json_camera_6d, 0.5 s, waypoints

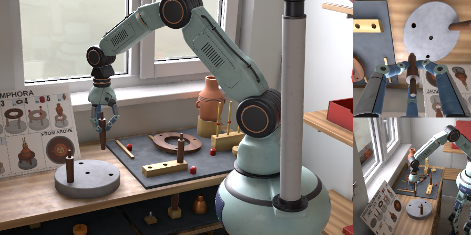R -254 32 1752, -3 94 33, -100 -4 3, 17, tips 0 -15 146, 15 8 146, -15 9 146. Base. Camera 830, 4 -94 -35
{"arm": {"position": [-0.254, 0.032, 1.752], "rotation": [-0.045, 0.333, -0.942, -0.999, -0.043, 0.033], "gripper": 0.017, "thumb": [0.000, -0.015, 0.146], "index": [0.015, 0.008, 0.146], "middle": [-0.015, 0.009, 0.146]}, "base": [0.000, 0.000, 0.000]}

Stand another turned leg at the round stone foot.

{"arm": {"position": [-0.330, 0.053, 1.754], "rotation": [-0.045, 0.331, -0.943, -0.998, -0.049, 0.030], "gripper": 0.003, "thumb": [0.000, 0.004, 0.135], "index": [-0.011, -0.007, 0.128], "middle": [0.010, -0.006, 0.129]}, "base": [0.000, 0.000, 0.000]}
